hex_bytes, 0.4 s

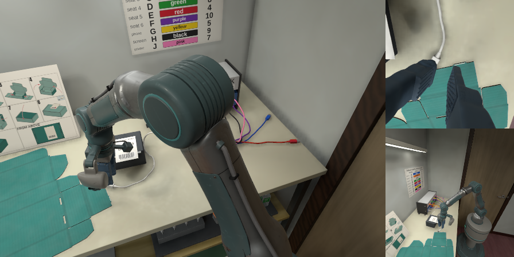R -283 652 489, -10 99 -6, 1 -5 -100, 20. Base. Camera 724, -1 67 75, 100 2 0

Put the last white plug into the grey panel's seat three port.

8117629B88197D1A68C67800800800
